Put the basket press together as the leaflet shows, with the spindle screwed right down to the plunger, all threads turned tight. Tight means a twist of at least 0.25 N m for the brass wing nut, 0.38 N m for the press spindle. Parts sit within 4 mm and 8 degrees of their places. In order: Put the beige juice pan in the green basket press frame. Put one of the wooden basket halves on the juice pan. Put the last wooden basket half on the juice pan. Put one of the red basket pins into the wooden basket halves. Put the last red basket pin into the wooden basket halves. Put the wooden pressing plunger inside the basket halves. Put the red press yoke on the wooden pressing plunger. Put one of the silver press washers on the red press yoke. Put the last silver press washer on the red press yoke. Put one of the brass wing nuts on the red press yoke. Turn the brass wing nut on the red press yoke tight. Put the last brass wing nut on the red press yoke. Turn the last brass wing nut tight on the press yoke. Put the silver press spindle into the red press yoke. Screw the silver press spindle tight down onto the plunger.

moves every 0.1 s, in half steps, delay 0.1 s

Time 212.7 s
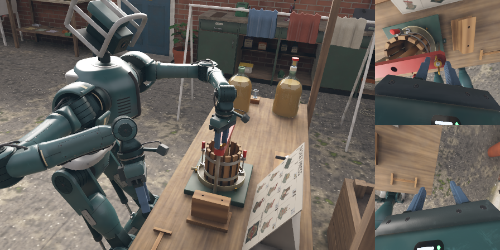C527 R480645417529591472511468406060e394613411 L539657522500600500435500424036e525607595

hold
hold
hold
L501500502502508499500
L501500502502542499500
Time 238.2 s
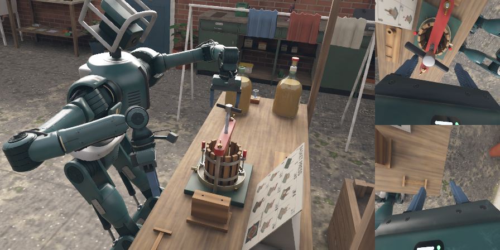C527 R485645433529591472509468406060e399613428 L542631552500600500401500511090e530593624

L446502463499484498500
L440502490499484498500
L446500521500486500500e495490522
L461500544501484502500e492492545
L486500560500482500500
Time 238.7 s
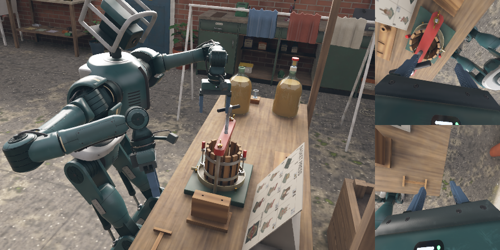C527 R485645433529592472509468406060e399613428 L531632544501600500400501497091e530591619

L510502559500482500500
L535502548501482502500
L553502524501482502500
L562504496500482500500
L561504470502482499500
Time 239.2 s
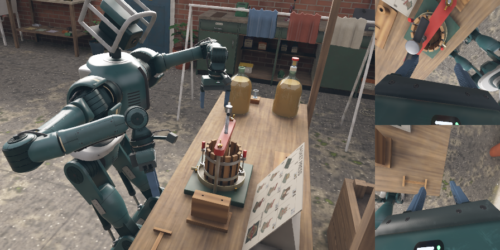C527 R485645433529591472509468406060e399614428 L534632557500600499402500480089e528592630

L546502441502482499500
L524502427499484498500
L495502427499484498500
L469502442499484498500
L451502465499486498500
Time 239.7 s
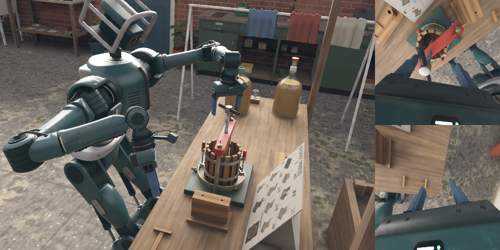C527 R485645433529591472509468406060e399614428 L542633543500600500407500463091e530592615

L441500492497486499500
L444500522498484501500
L459500545500484500500
L485502558500484500500
L509502558500482500500
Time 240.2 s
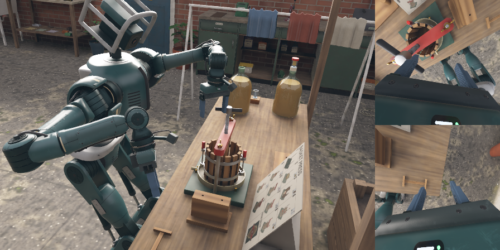C527 R485645433529592472509468406060e399614428 L530633543501600500413500450090e530590617

L536502545501482502500e494500540
L557502522501482502500
L569502497502482499500
L567502469502482499500
L551502443502484499500
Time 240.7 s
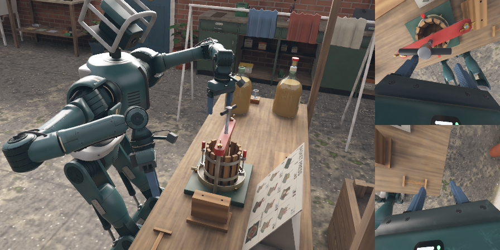C527 R485645433529591472509468406060e399614428 L538633552500600499421499438089e529591624

L528502432499484498500
L498502433498484496500
L471502447499484498500
L452500467497486499500
L442500494497486499500
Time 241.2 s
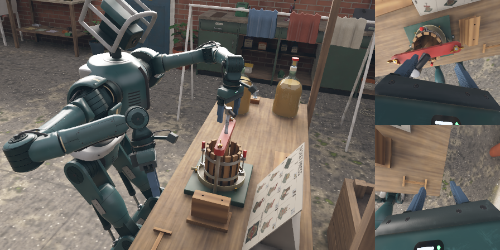C527 R485645433529591472509468406060e399614428 L544634536500600500434500425091e530590608

L444500522500484500500
L458502543500482500500
L484502556500482500500
L511502557500482500500
L541502545501482502500
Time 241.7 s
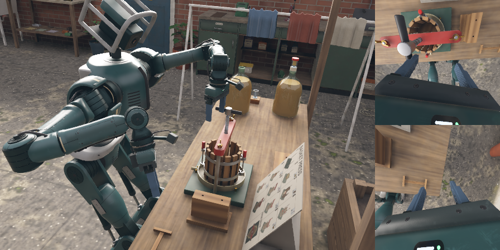C527 R485645433529592472509468406060e399614428 L533634542501600499446500416090e529590616

L561502527503482501500
L573502501502482499500
L571502474502484499500
L557502452500484500500
L531502439499484498500
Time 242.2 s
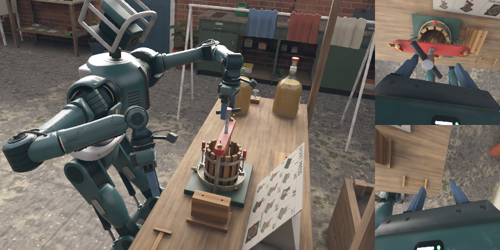C527 R485644433529591472509468406060e399614428 L547635546500600500461500408090e530591617

L500502438498486496500
L471500447498484496500e494486459
L450500468499484498500
L439500493500484500500
L444502522498484501500
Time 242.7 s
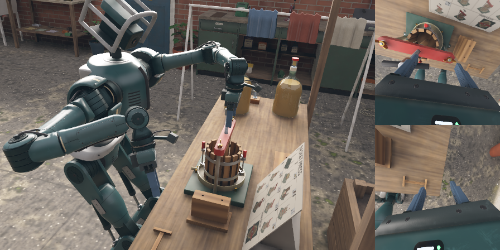C527 R485645433529592472509468406060e399613428 L546635533501600500475500403091e529589605

L460502543500484500500
L486502555500482500500
L514500555501482502500
L543502551501482502500
L564502534501482502500
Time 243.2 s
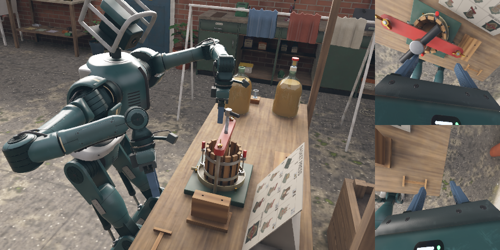C527 R485645433529592472509468406060e399614428 L539636542501600499490499400089e529589616

L574502508503482501500
L559502499502486499500
L506504523
L467504544
L472500530
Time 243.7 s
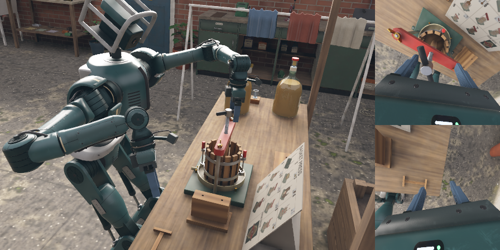C527 R485645433529592472509468406060e399614428 L551636548500600500504500400090e529590619

hold
hold
hold
L498500501500500500460
L500500500500500500460
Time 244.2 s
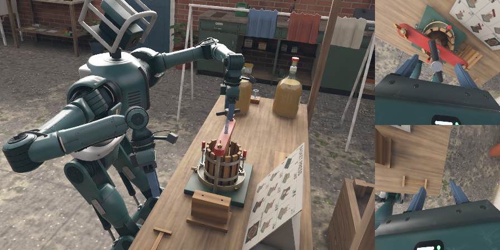C527 R485645433529591472509468406060e399614428 L548636552500600500503500400090e529590624

L500500500500500500460
L500500500500500500460
L500500500500500500460
L500500500500500500460
L500500500500500500460
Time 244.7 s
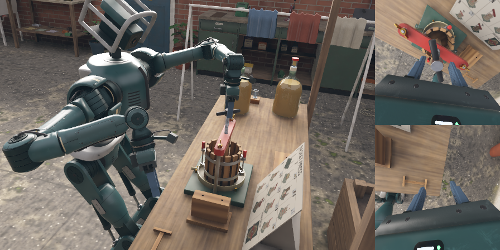C527 R485645433529591472509468406060e399614428 L547636552500600500504500400053e529590624

L500500500500500500460
L500500500500500500465
hold
L502500499500514500500
L502500499500550500500
